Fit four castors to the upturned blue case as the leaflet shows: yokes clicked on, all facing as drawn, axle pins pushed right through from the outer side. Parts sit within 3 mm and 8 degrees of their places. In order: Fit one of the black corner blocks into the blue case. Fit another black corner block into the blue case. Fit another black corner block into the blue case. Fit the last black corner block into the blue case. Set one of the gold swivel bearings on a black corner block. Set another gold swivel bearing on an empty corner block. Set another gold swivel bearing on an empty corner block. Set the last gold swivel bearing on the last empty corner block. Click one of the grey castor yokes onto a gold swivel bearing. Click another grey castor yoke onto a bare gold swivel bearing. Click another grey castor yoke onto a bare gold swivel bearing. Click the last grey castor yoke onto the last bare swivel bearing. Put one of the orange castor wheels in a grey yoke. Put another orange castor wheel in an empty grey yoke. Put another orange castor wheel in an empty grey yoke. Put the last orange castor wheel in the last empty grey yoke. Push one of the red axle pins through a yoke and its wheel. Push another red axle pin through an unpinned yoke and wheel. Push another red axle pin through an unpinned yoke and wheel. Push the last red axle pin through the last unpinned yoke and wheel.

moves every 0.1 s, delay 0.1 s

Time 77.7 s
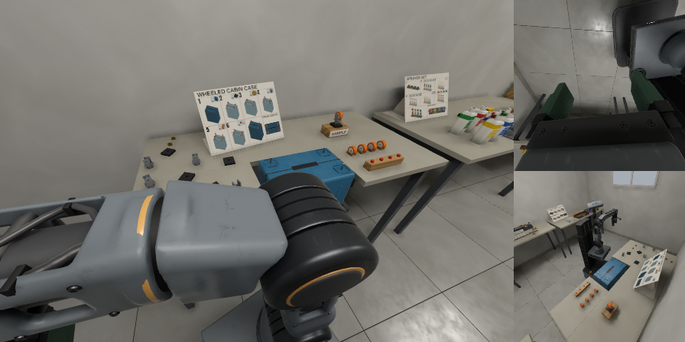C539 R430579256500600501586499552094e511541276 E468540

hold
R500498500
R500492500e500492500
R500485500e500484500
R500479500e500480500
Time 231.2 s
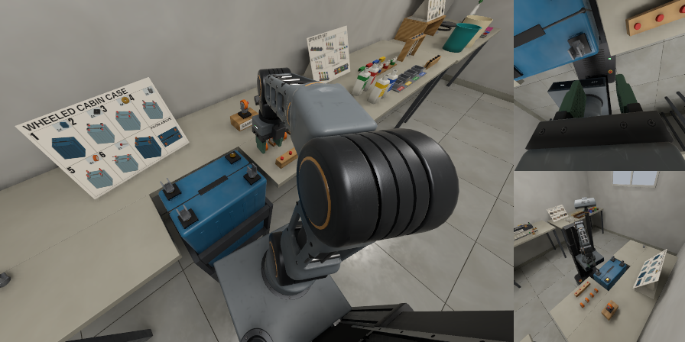C552 R511604357500600500586500550050e525536274 E473552

R501500500 B513502537
B511502531
B509502526
B506501520
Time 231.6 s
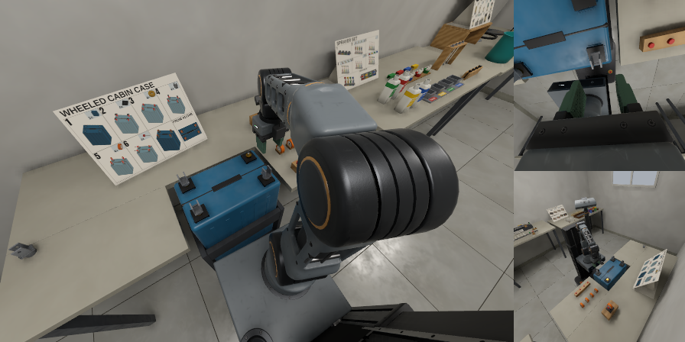C552 R511604357500600500586500550050e525536275 E473552

B504501514
B502501509
hold
hold
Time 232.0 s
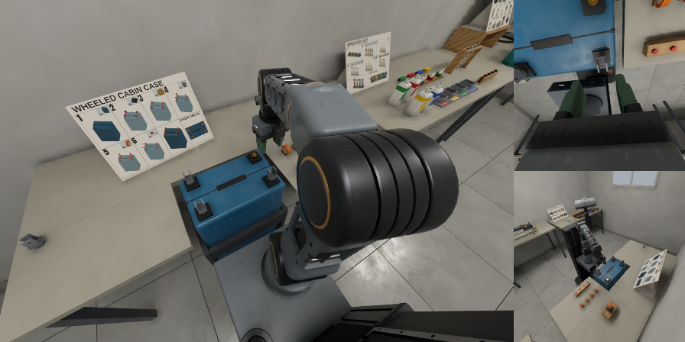C552 R511604357500600500586500550050e524536275 E473552

B500500500
E514500
E540500
E567500
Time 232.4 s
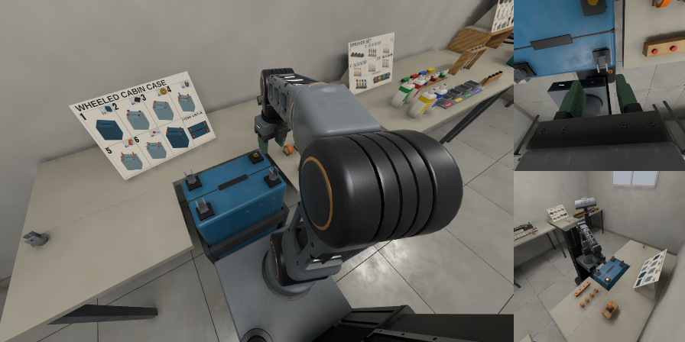C552 R515604356500600500588500548050e525536274 E474552

E580500
E571500
E545500
hold
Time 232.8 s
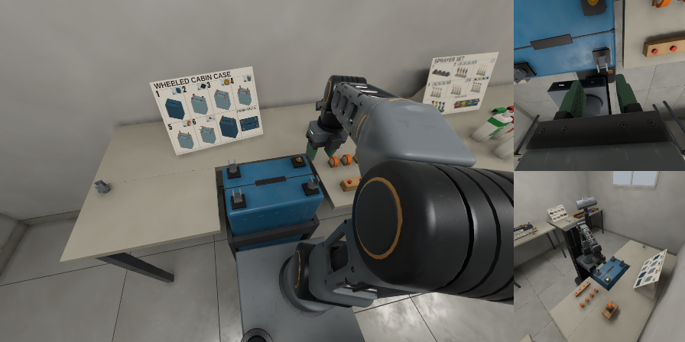C552 R552604346500600500598500519050e537536265 E492552

hold
hold
hold
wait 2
R495501500499497500503
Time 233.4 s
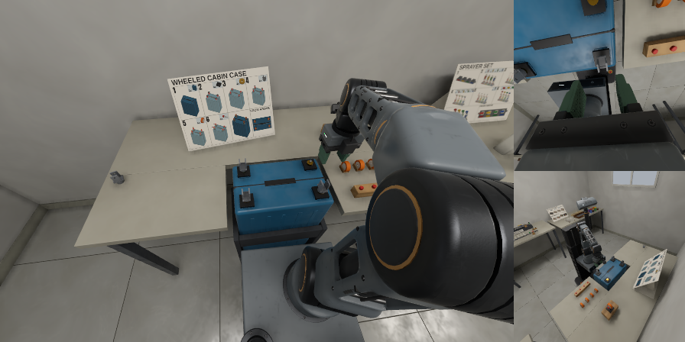C552 R557604343500600500599500514050e538536263 E495552

R488502500498493500500
R477504500496488499500
R467505501494483498500
R459506502493478497500
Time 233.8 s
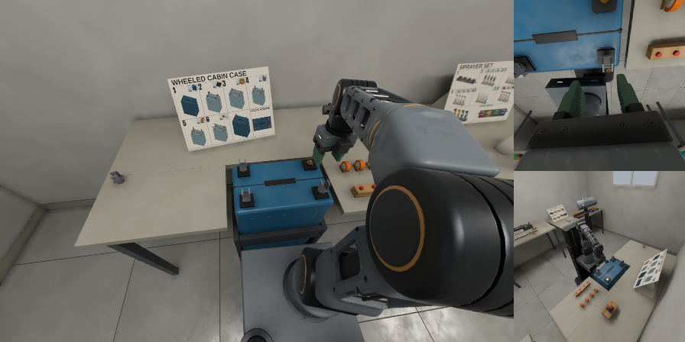C552 R552605343501600497597500524053e539536264 E495552

R455507501493475497500
R453507501493475496500
R453507502493475496500
R453508502493474495500
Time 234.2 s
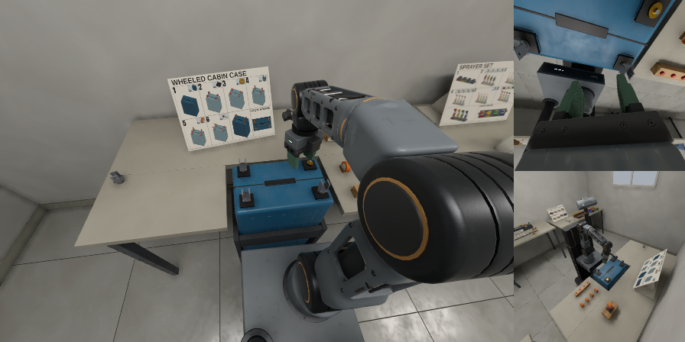C552 R533608344510599488582499557053e539536270 E495552

R454508502494474494500
R454507503495474494500
R454507503495474494500
R454508503496474493500
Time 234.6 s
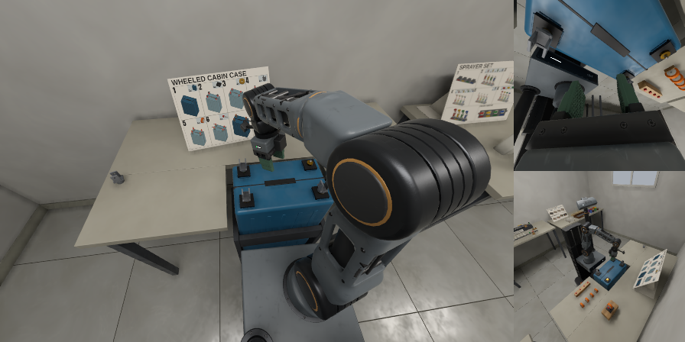C552 R512611345524596485554499584053e533538280 E495552

R454508504497474492500
R453507504498474492500
R454507504499475492500
R454507505500475492500
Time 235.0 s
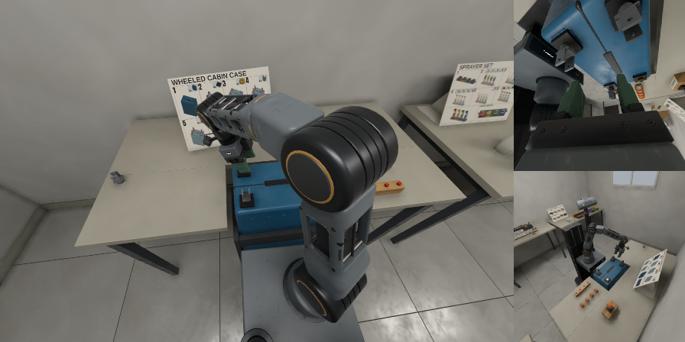C552 R492614347541591493516500599053e522542288 E495552

R454507506501474492500
R453507505501474493500
R453507505502474493500
R453507506503474492500
